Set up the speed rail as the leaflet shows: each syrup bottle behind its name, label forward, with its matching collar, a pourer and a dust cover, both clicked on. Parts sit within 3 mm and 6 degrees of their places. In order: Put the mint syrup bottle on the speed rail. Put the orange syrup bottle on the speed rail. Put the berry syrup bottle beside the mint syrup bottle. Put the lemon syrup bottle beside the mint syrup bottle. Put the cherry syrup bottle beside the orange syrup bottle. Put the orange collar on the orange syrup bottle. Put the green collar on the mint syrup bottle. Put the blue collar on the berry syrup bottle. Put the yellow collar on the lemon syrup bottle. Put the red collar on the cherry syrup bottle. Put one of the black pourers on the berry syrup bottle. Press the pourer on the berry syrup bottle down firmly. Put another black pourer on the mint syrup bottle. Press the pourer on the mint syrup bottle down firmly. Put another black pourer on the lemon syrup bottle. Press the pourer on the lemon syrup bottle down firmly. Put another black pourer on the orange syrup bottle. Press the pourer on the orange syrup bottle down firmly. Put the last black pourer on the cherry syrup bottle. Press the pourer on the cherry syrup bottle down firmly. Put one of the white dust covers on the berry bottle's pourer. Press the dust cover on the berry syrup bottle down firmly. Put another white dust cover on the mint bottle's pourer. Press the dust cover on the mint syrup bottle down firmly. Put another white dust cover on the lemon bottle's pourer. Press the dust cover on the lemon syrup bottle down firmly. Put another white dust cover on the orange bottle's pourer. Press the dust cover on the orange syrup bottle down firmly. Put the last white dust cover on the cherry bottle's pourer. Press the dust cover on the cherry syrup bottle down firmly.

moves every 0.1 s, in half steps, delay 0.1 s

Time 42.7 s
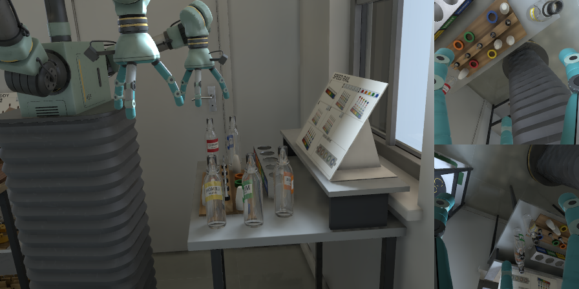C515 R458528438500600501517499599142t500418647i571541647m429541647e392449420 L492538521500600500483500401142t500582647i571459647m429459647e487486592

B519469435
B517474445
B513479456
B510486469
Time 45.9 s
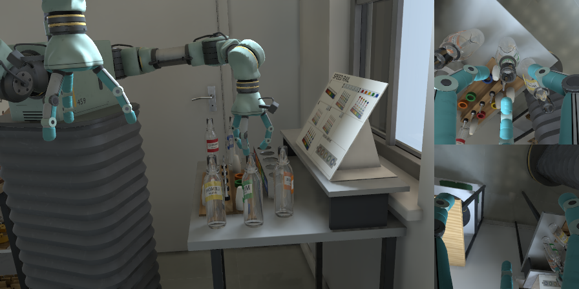C515 R442528410500600500535500594142t500418647i571541647m429541647e374449405 L523568493500600500465500406054t500537647i529483647m471483647e504504561

Lt500482494i475514489m525514489
Lt500497500i501499500m499499500
hold
hold
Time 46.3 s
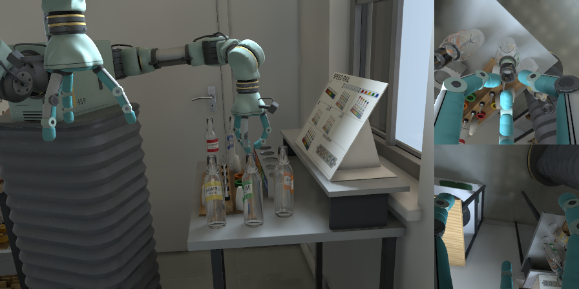C515 R442528410500600500535500594142t500418647i571541647m429541647e374449405 L523568493500600500465500406038t500530646i522487645m478487645e504504561

L496494505
hold
hold
hold
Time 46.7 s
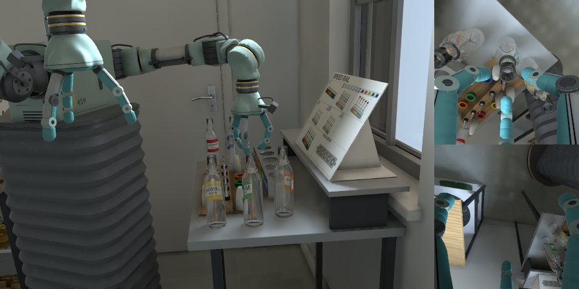C515 R442528410500600500535500594142t500418647i571541647m429541647e374449405 L522568493500600500465500406049t500532647i528484647m472484647e504504561

hold
L497512501
L498528499
L498548499
L498560499
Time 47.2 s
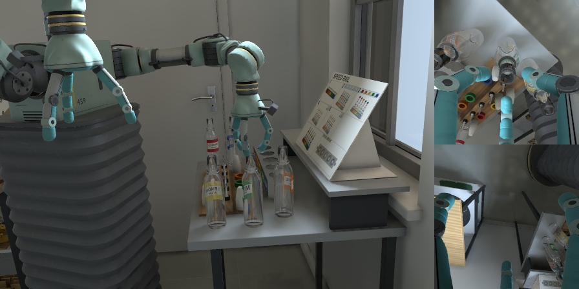C515 R442528410500600500535500594142t500418647i571541647m429541647e374449405 L522571493500600500465500406049t500532647i528484647m472484647e504506561

L497558501
L497548503
L497530503
hold
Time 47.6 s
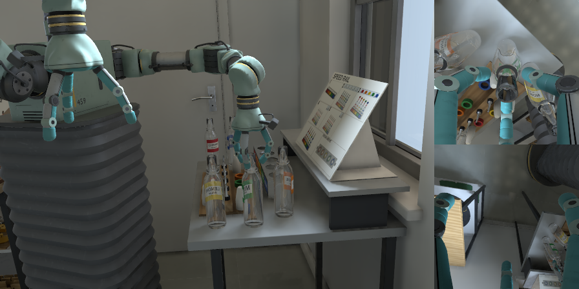C515 R442528410500600500535500594142t500418647i571541647m429541647e374449405 L522580493500600500465500406049t500532647i528484647m472484647e504511560

hold
Lt500495500i496502500m504502500
hold
Lt500494500i496503500m504503500
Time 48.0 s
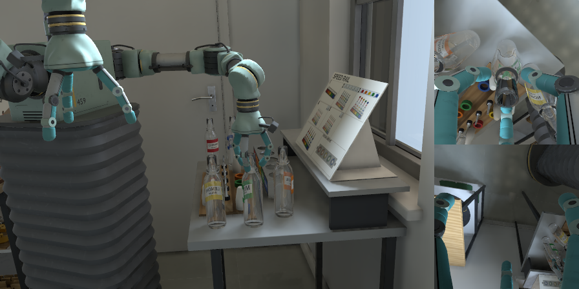C515 R442528410500600500535500594142t500418647i571541647m429541647e374449405 L522581493500600500465500406043t500528647i526485647m474485647e504512560

Lt500495500i496503500m504503500
Lt500495500i496503500m504503500
Lt500495500i496502500m504502500
Lt500495500i495502500m505502500
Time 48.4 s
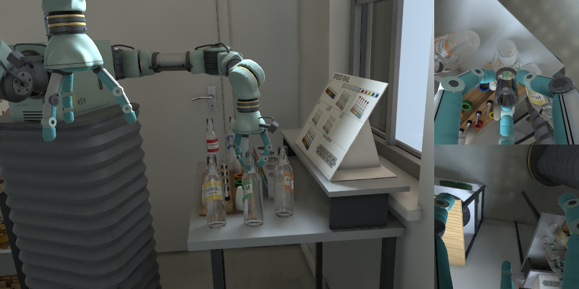C515 R442528410500600500535500594142t500418647i571541647m429541647e374449405 L522581493500600500465500406031t500522647i521488647m479488647e504512560

Lt500495500i495502500m505502500
Lt500500499i496503500m504503500
Lt500501500i500501500m504503500
Lm505503500
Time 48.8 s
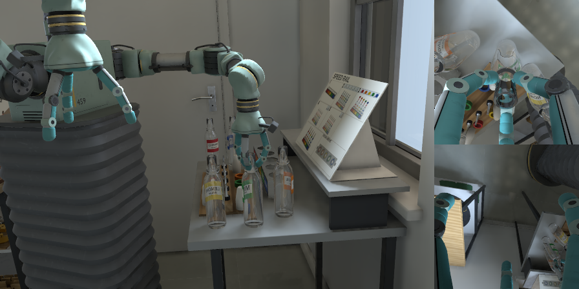C515 R442528410500600500535500594142t500418647i571541647m429541647e374449405 L522581493500600500465500406024t500521647i518490647m483491647e504512560

Lm505502500
Lt500494498i492504497m505502497
Lt500489495i485508493m510505494
L499494504t500485493i481510490m515509490
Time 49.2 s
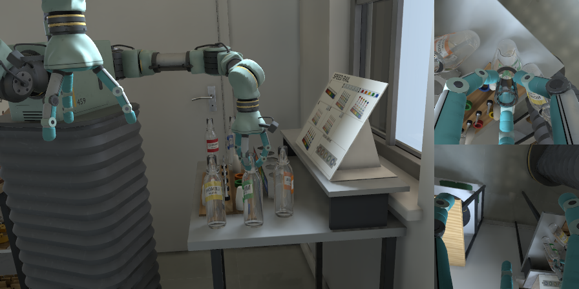C515 R442528410500600500535500594142t500418647i571541647m429541647e374449405 L522581493500600500465500406022t500520647i517490647m486492646e504512560

L499480504t500491496i487507494m510506494e499500496
Re509500499 L500462506
L503434516498496499500t500491496i488508494m511506494
L508416532498490499500t500489495i486509492m513507493
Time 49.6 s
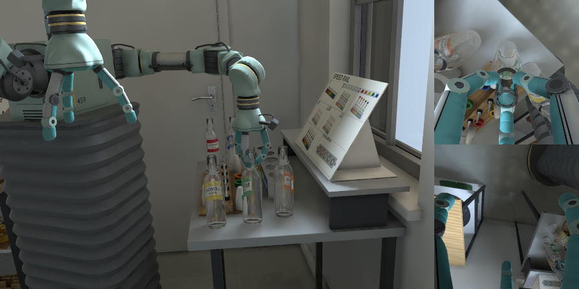C515 R442528410500600500535500594142t500418647i571541647m429541647e374449405 L522577493500600500465500406021t500519646i517490647m485492646e504510561

L520408566500480500500t500488494i484510491m514508492
L532412595500474500500t500487494i484511491m515509491
L540432621500470500500
L546448633500468500500
